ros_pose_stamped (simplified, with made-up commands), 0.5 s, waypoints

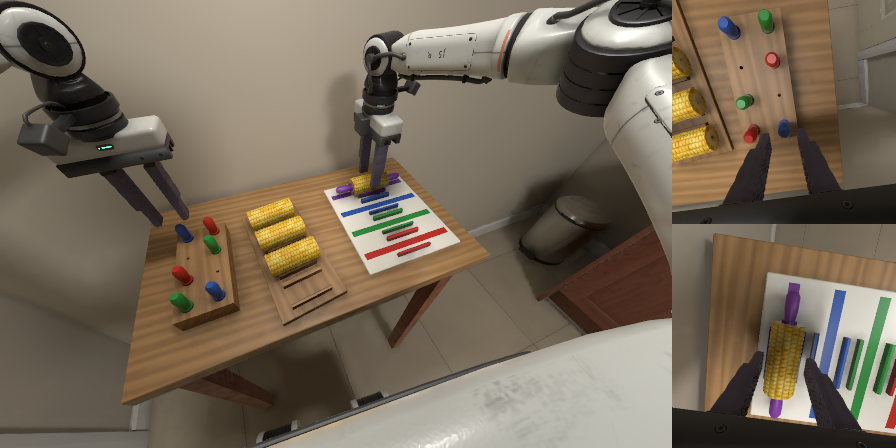R 598 -237 55, 0 0 -100, -99 -11 0, 54. L 516 198 109, 0 -1 -100, -10 99 -1, 34. Base. Head -16 49. Camera 146 -21 421, 64 -18 -75, -27 -96 0
right_pose: {position: {x: 0.5978, y: -0.2368, z: 0.0550}, orientation: {x: -0.744, y: 0.668, z: -0.001, w: 0.001}}
right_gripper: {position: 0.0540}
left_pose: {position: {x: 0.5157, y: 0.1979, z: 0.1094}, orientation: {x: -0.051, y: 0.999, z: -0.003, w: 0.000}}
left_gripper: {position: 0.0345}
base: {forward: 0.0000, left: 0.0000, turn_left: 0.000}
head: {pan: -0.272, tilt: 0.848}

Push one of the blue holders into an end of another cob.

right_pose: {position: {x: 0.5464, y: -0.1701, z: 0.0993}, orientation: {x: -0.758, y: 0.652, z: 0.000, w: 0.001}}
right_gripper: {position: 0.0570}
left_pose: {position: {x: 0.5156, y: 0.1979, z: 0.1095}, orientation: {x: -0.051, y: 0.999, z: -0.003, w: 0.000}}
